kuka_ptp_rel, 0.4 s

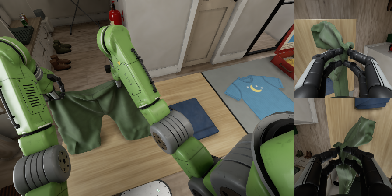R joints -24 2 87 39 113 148 -42, 553 -17 1180, 28 1 -96, -96 -4 -28, 0, tips 18 -8 144, 18 7 143, -18 8 143, -18 -8 143. L joints 8 -6 91 47 118 154 -74, 554 257 1179, 28 0 -96, 96 -4 28, 0, tips 19 10 144, 18 -6 142, -18 -8 143, -18 7 143. Torso joints 809. Base. Camera 105 -17 1647, 57 -15 -81, -25 -97 0

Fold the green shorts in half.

R: PTP_REL {A1 -0.87, A2 7.40, A3 2.52, A4 -4.24, A5 -3.89, A6 1.59, A7 -1.42}
L: PTP_REL {A1 0.81, A2 7.37, A3 3.31, A4 -4.66, A5 -1.09, A6 2.53, A7 -1.28}
L: GRIP(0.0)
L: SET_ring({ring_x 0.0, ring_y -0.3, ring_z -0.9})
